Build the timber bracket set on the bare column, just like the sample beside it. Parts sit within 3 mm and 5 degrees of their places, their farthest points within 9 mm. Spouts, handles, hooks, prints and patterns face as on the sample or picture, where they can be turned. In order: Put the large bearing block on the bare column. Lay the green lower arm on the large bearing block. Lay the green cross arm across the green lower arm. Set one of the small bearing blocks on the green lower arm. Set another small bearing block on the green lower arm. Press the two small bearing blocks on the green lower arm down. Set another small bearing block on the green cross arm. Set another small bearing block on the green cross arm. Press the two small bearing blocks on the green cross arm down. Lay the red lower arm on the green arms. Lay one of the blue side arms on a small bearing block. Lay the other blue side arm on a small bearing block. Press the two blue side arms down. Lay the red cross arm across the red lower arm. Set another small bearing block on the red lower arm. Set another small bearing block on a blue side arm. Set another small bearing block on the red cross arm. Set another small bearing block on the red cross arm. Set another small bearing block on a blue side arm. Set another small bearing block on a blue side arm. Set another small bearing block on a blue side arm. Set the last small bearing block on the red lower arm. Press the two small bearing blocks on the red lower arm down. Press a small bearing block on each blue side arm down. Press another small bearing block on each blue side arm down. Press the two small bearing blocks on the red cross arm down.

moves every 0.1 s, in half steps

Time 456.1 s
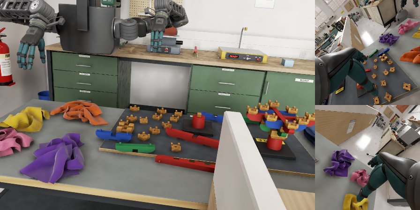C520 R384561516500600500489500401096t515488623i521606624m504606625r487607622e313519595 L500547582500600500510500599096t515512623i521394624m504394625r487393622e533515689

hold
B505500503
B517500510
B534500519
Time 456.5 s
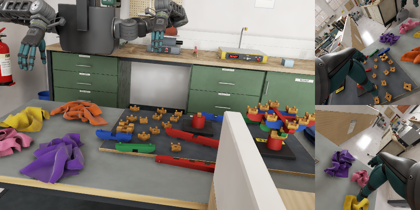C520 R386561515500600500490500400096t515488623i521606624m504606625r487607622e313519592 L501548581500600501509499600096t515512623i521394624m504394625r487393622e533515688

B548499527
B557498531
B557497532
B551496528
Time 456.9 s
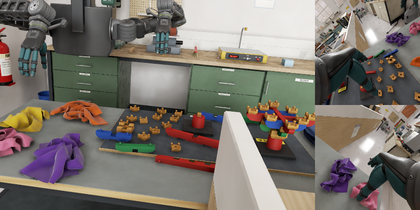C520 R398561490500600499499499400096t515488623i521606624m504606625r487607622e318519565 L506547566500600500500500600096t515512623i521394624m504394625r487393622e529515678

B538496522
B521497512
hold
hold
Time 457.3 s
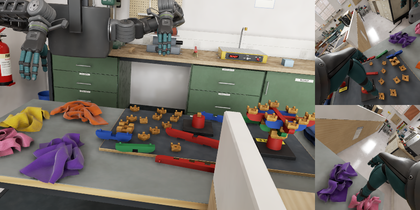C520 R401561481500600500502500400096t515488623i521606624m504606625r487607622e320519551 L508547561500600500497500600096t515512623i521394624m504394625r487393622e526515673

hold
hold
hold
hold
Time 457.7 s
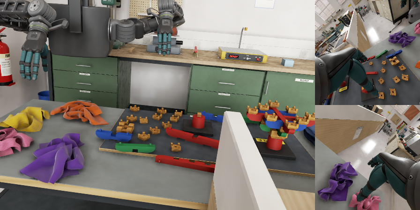C520 R401561482500600500502500400096t515488623i521606624m504606625r487607622e320519551 L508547562500600500497500600096t515512623i521394624m504394625r487393622e526515673

hold
hold
hold
hold
Li501500500r500511501
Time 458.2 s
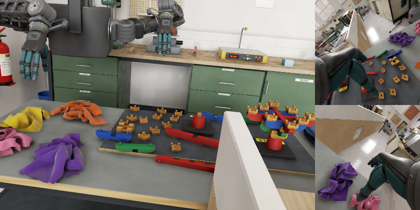C520 R401561482500600500502500400096t515488623i521606624m504606625r487607622e320519551 L508547562500600500497500600096t515512623i521394624m504394625r487393622e526515673

Li502500500m501500500r500542494
Lm502500500r502564467
Li502500500r503552448
Lr502524455
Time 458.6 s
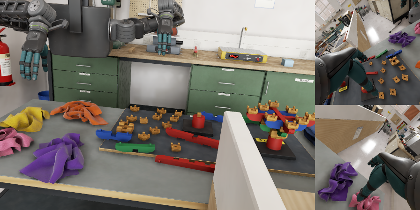C520 R401561482500600500502500400096t515488623i521606624m504606625r487607622e320519551 L508547562500600500497500600096t515512623i523395624m505394625r488449603e526515673

Lr501503476
Lr500500492
Lt500499500i500502501m500501500r500499496
L497504495500504500500t500497501i500504501m500502500
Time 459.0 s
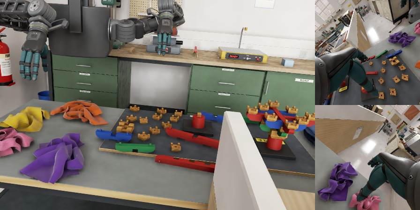C520 R401561482500600500502500400096t515488623i521606624m504606625r487607622e320519551 L508547562500600500497500600096t515512623i524395624m506394625r490460568e526515673

L490508490500510500500t500491503i500507502m500505501r500500497
L483522483500520500500t500498501i500501500m500502500r500501500
L475540476500532500500i500498500r500500501
L471552469500538500500t500503499r500500501
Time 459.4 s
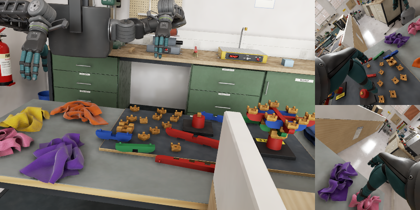C520 R401561482500600500502500400096t515488623i521606624m504606625r487607622e320519551 L505552559500600500510500599095t515508624i524398625m506397626r490460566e529517669

L470558468500540500500
L471558466500542500500
L471560469500542500500
L472558468500540500500
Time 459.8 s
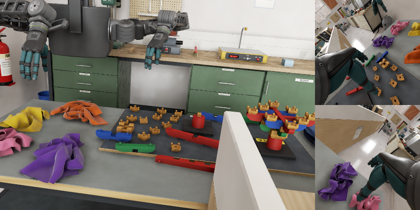C520 R401561482500600500502500400096t515488623i521606624m504606625r487607622e320519551 L499564552500600501538499593096t515509624i524397625m506397625r490460566e534520660

L471560469498540501500
L472560471500540500500
L472560471500542500500
L472558468500542500500
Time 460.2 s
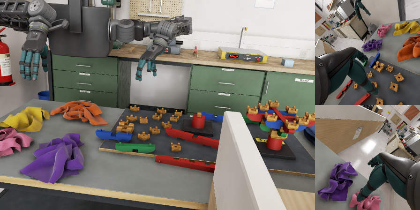C520 R401561482500600500502500400096t515488623i521606624m504606625r487607622e320519551 L493576546500600501562499578096t515509624i524397625m506397625r490460566e538525648

L472558468498540501500
L472558468499540498500
L472560471499540498500
L471560469500540500500
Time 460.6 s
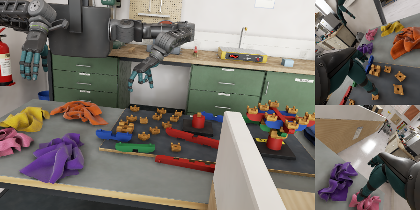C520 R401561482500600500502500400096t515488623i521606624m504606625r487607622e320519551 L489586541501600500580499560096t515509624i524397625m506397625r490460566e540532634

L472558468500540500500
L472558468500542500500
L472560471500542500500
L472560471500540500500
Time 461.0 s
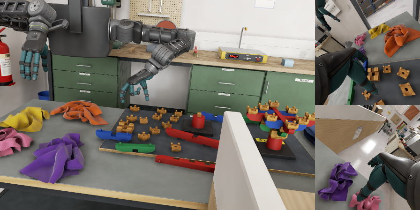C520 R401561482500600500502500400096t515488623i521606624m504606625r487607622e320519551 L483598534500600501594500535096t515509624i524397625m506397625r490460566e539541619

L474560470499540498500
L474560470499540498500
L474560470500540500500e470538430
L476554473500536500500
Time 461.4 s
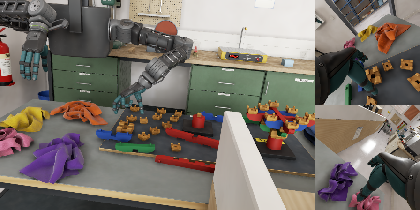C520 R401561482500600500502500400096t515488623i521606624m504606625r487607622e320519551 L477612528500600501600499504096t515509624i524397625m506397625r490460566e534550605

L482544478498528501500
L488532486499518498500
L494520495
L498510497500502500500
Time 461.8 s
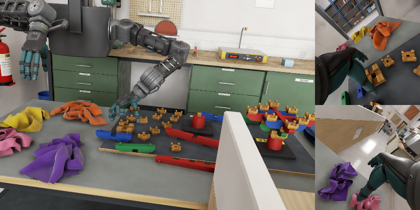C520 R401561482500600500502500400096t515488623i521606624m504606625r487607622e320519551 L474619524501600500599499489096t515509624i524397625m506397625r490460566e530554598

hold
hold
hold
hold
Le497522507
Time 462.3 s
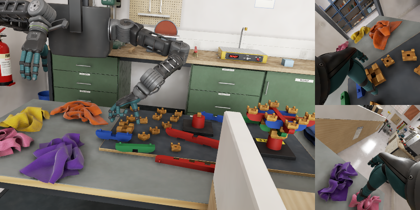C520 R401561482500600500502500400096t515488623i521606624m504606625r487607622e320519551 L474620524500600500599500489096t515509624i524397625m506397625r490460566e530554598

Le494536509
Le491542509
Le491536509
Le487544509
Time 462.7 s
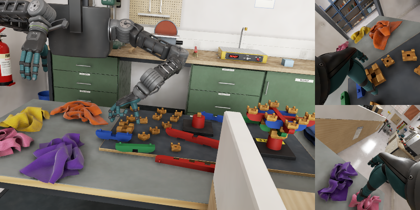C520 R401561482500600500502500400096t515488623i521606624m504606625r487607622e320520551 L474620524500600501599500489096t515509624i524397625m506397625r490460566e529562600

Le486542508
L500500500e483546507
L502500499499500498500e480546507
Le476550507
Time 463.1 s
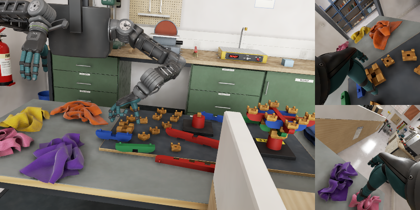C520 R401561482500600500502500400096t515488623i521606624m504606625r487607622e320520551 L474620524500600501599500489096t515509624i524397625m506397625r490460566e525571601

Le473550507
L500500500e469552505
Le475538503
hold
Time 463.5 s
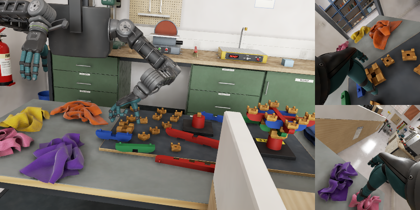C520 R401561482500600500502500400096t515488623i521606624m504606625r487607622e320519551 L474620525501600500599499489096t515509624i524397625m506397625r490460566e520580603

hold
L500500500500500500500
L500500500
hold
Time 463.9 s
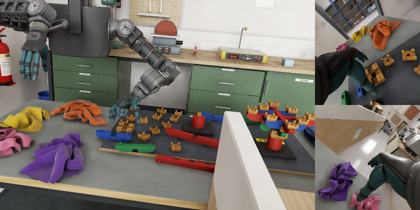C520 R401561482500600500502500400096t515488623i521606624m504606625r487607622e320519551 L474620524501600500599499489096t515509624i524397625m506397625r490460566e519581603

L500510500t500488501i500510500m500509500
L503532500t500486501i500512500m500512500
L503550500t500487500i500511500m500512500
L501546502t500490500i500510500m500512500
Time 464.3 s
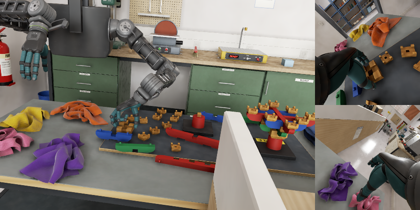C520 R401561482500600500502500400096t515488623i521606624m504606625r487607622e320519551 L475627525501600500599499489071t515495625i524410626m506409625r490460566e519582603

L500528500t500491500i500511500m500512500
L502514499t500496500i500503500m500502500r500500499
Lt500492500i500502500m500502500r500500497
L500504500t500488499i499503500m500503499
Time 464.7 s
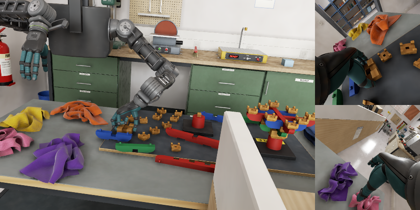C520 R401561482500600500502500400096t515488623i521606624m504606625r487607622e320519551 L475629524501600500599499489061t515490625i524415626m506414625r490460564e518583604

L498498501i499505500r500500497
L498488501t501489499i499507500m500506499r500500497
L502472503500496500500
L510452503500484500500r500500497
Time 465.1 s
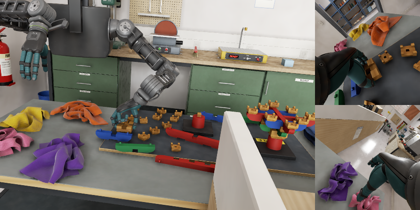C520 R401561482500600500502500400096t515488623i521606624m504606625r487607622e320519551 L475626525501600500600499491060t515490624i523415626m506415625r490460561e519582604

L521440505500472500500r500499497
L537436511500464500500
L555442515501462502500r500499498
L567454519501460502500
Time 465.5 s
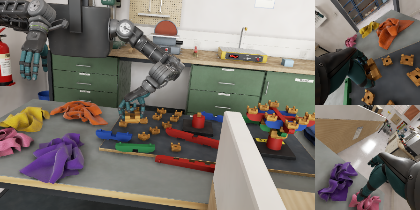C520 R401561482500600500502500400096t515488623i521606624m504606625r487607622e320519551 L481615527501600500599499512060t515490624i523415626m506415625r490459558e526577611

L573466520501460502500r500499498
L577474522500460500500
L578480523500460500500
L579484522500460500500r500499499
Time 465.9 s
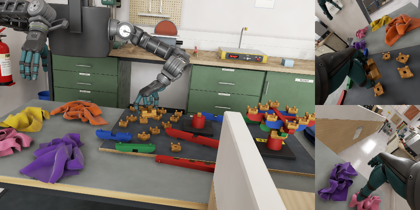C520 R401561482500600500502500400096t515488623i521606624m504606625r487607622e320519551 L498609532500600500591500542060t515490624i523415626m506415625r490458556e534566625

L579486522500460500500
L581488521500462500500
L581490521500462500500
L581490521502460499500
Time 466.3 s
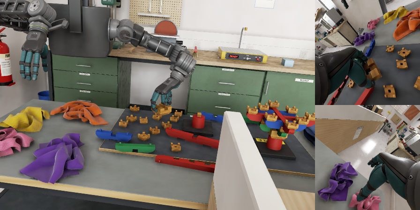C520 R401561482500600500502500400096t515488623i521606624m504606625r487607622e320519551 L514606536500600500576500565060t515490624i523415626m506415625r490457556e535564637

L582488523502460499500
L582488523502460499500
L581490524500460500500
L579492522500460500500
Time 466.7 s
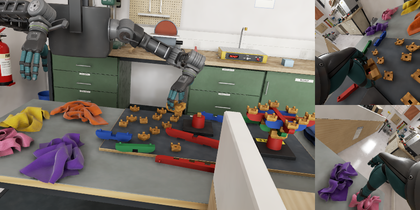C520 R401561482500600500502500400096t515488623i521606624m504606625r487607622e320519551 L530604541500600500555500584060t515490624i523415626m506415625r490457556e532569645

L579492522500460500500
L581492521500460497500e491506526
L581496521500460497500e493504522
L581502521502460499500e494504519
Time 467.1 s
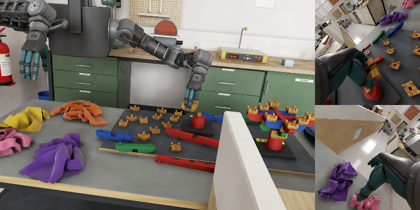C520 R401561482500600500502500400096t515488623i521606624m504606625r487607622e320519551 L544603545500600501533499594060t515490624i523415626m506415625r490457556e529572650

L574508521500464500500
L558512516500472500500
L537516511500480500500
L518514505
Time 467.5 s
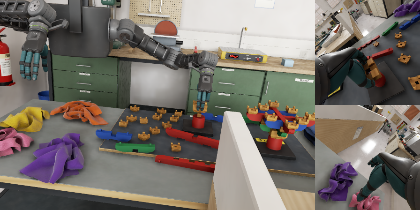C520 R401561482500600500502500400096t515488623i521606624m504606625r487607622e320519551 L557605548500600501512499599060t515490624i523415626m506415625r490457556e528573652

L507510500499496498500
L502506499
hold
hold
hold
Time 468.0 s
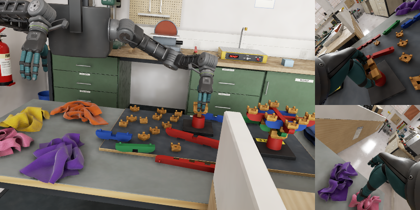C520 R401561482500600500502500400096t515488623i521606624m504606625r487607622e320519551 L557607548500600500511500599060t515490624i523415626m506415625r490457556e528574653

L500504500502500503500t500484498i500508499m500508499r500500501
L500508500503502505500t501470494i500516498m500515497r500500502
L500512500t503455487i499524496m500522494r500500501
L500510500t504455487
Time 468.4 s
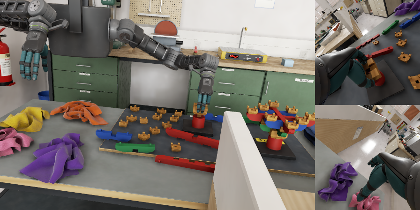C520 R401561482500600500502500400096t515488623i521606624m504606625r487607622e320519551 L557608548498600502512498599058t514489624i524416625m506415625r490457557e528574652

L500512503t505454486i498525496m499524494r500500499
L498514504503500500500
L499516506
L499520506
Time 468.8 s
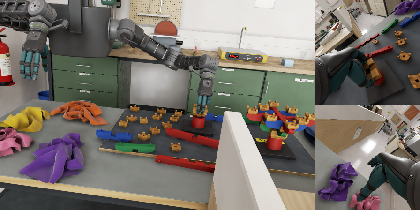C520 R402561482500600499502500400096t515488623i521606624m504606625r487607622e320519551 L557610549498600502512498599057t514488624i525416625m506415625r490457556e528574652

L497520507
hold
hold
hold
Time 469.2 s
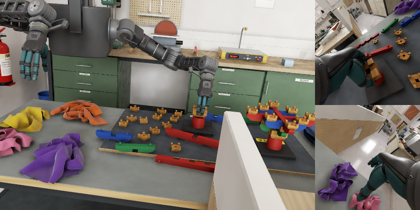C520 R401561482500600500502500400096t515488623i521606624m504606625r487607622e320519551 L557611549498600502512498599057t514488624i525416625m506415625r490457556e527575653

L497516507503500500500
L497524507
L499526508504500502500
L499524508
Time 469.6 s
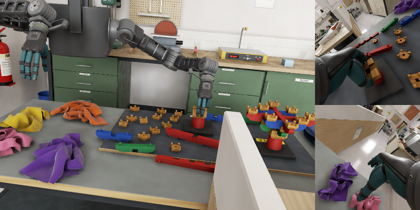C520 R401561482500600499502499400096t515488623i521606624m504606625r487607622e320519551 L557613549498600503512498599057t515488624i525416625m506415625r490457556e527575653

hold
hold
Lt506454485
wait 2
L499512506t502476496i498513499m500513498
L500504503500500500500t499500500i500501500m500501500
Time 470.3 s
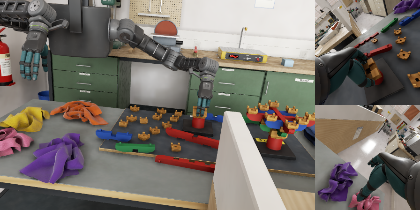C520 R401561482500600500502500400096t515488623i521606624m504606625r487607622e320520551 L557613549498600503512498599058t515489624i524416625m506415625r490457556e527575652

L498502501t500502500i500498500m500498500
L500500500t500504500i500496500m500496500
L500490500t500512499i500490500m500490500r500501502
L501474502t500512499i499488500m500488500r500501505
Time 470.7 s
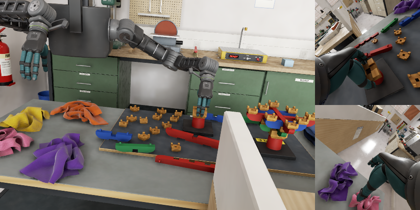C520 R401561482500600500502500400096t515488623i521606624m504606625r487607622e320520551 L557611549498600502512498599074t515497624i525408625m506408625r490458557e527575652

L508444504499500496500t500507500i499495500m500494500r500501505
L520426511500500490500t500500501i499502500m500502500r500501506e511476505
L551436523498500484500i500505500r500501505e510478507
L581466536498500480500t500498500r500501504
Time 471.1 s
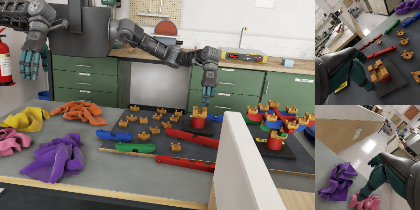C520 R401561482500600500502500400096t515488623i521606624m504606625r487607622e320519551 L562600551504600502512498599079t515500625i524407625m506406625r490459564e529571653

L600500544497500478500
L603520545497500478500
L602534543497500478500
L600540544497502478500
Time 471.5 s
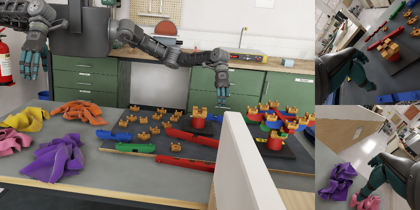C520 R401561482500600500502500400096t515488623i521606624m504606625r487607622e320520551 L585603561521598499512498599077t515499624i524408625m506407625r490460566e528572654

L600544544497502478500e498500504
L599544543497500478500
L599544543497500478500
L599546543497500478500
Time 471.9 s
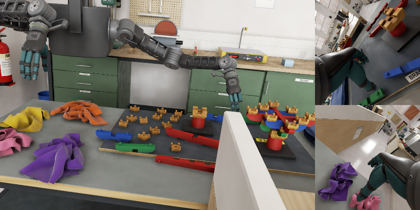C520 R401561482500600500502500400096t515488623i521606624m504606625r487607622e320519551 L606612570534594496513499599077t515499624i524408625m506407625r490460566e528573654

L598548541497500475500
L594546539498500477500
L579540532498500480500
L560532526497500485500
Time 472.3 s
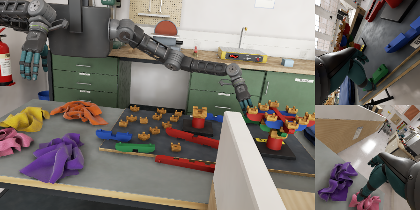C520 R401561482500600500502500400096t515488623i521606624m504606625r487607622e320519551 L624620578548588495513499599077t515499624i524408625m506407625r490460566e529573648

L535522515499500491500
L517514507
hold
L503502500
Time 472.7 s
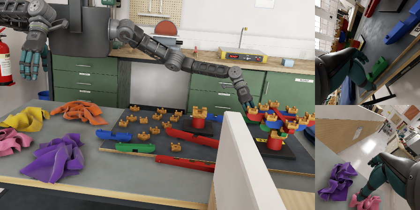C520 R401561482500600500502500400096t515488623i521606624m504606625r487607622e320519551 L627623579550587495513499599077t515499624i524408625m506407625r490460566e530573645

L500500500
hold
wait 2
Le494516487
Le488528476
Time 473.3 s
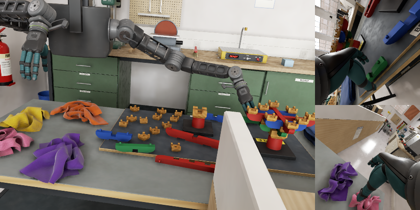C520 R401561482500600500502500400096t515488623i521606624m504606625r487607622e320519551 L627623580550587495513499599077t515499624i524408625m506407625r490460566e529574644

Le485534469
Le487528468
Le486526466
Le486522463
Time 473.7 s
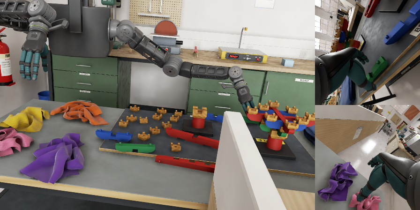C520 R401561482500600500502500400096t515488623i521606624m504606625r487607622e320519551 L627623579550587494513499599077t515499624i524408625m506407625r490460566e527580638

hold
Le494508485
hold
hold
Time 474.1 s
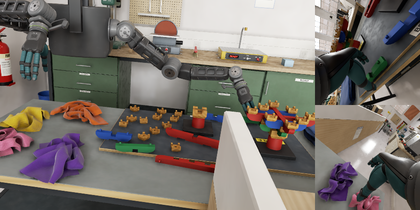C520 R401561482500600500502500400096t515488623i521606624m504606625r487607622e320520551 L627623579549587494513499599077t515499624i524408625m506407625r490460566e525582634

hold
L509512496t500492500i500507500m500507500
L517524496499498498500t500487500i500512500m500512500
L518528495t500488500i500512500m500512500
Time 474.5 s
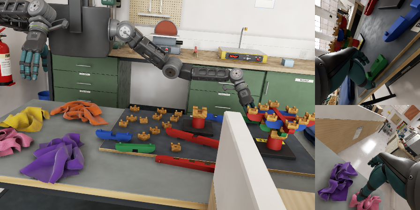C520 R401561482500600500502500400096t515488623i521606624m504606625r487607622e320519551 L629625579550587495513499599064t515493624i524414625m506413625r490460566e526581632

L515526497t500489500i500512500m500512500
L513520498t500490500i500512500m500512500
L510516497t500491500i500512500m500512500
L506510498t500491500i500513500m500512500
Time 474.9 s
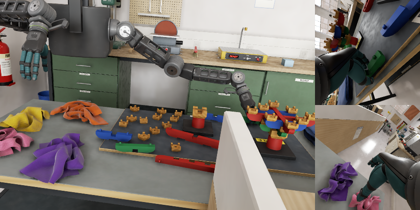C520 R401561482500600500502500400096t515488623i521606624m504606625r487607622e320519551 L631630578550586494512499599033t515479624i524431626m506430625r490460566e528578629

L503508500t500490500i500512500m500512500
L503504500t500490500i500506500m500507500
Lt500490500i500505500m500505500
L502502499t500499499i499503499m500501499
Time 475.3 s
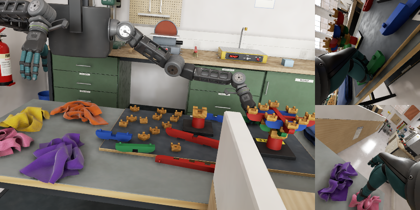C520 R401561482500600500502500400096t515488623i521606624m504606625r487607622e320519551 L632630578550586495512499599017t515471625i524439626m506438626r490460566e529577628

L500500500t501496498i499505498m500503498r500500498
L498492501t501493497i499506498m500505498r500500497
L497476500t502491498m500503499
L490450497t501492498m500503499r500500497
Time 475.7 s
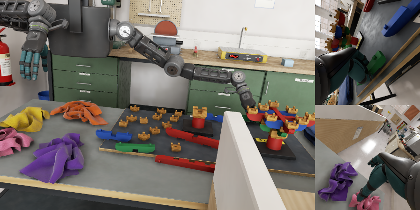C520 R401561482500600500502500400096t515488623i521606624m504606625r487607622e320519551 L632628578550586495512499599016t515471624i524441625m507440625r490460563e529577629

L480428492r500500497
L457420484
L434424476r500499497
L414438468t501491498i499506498m499504499
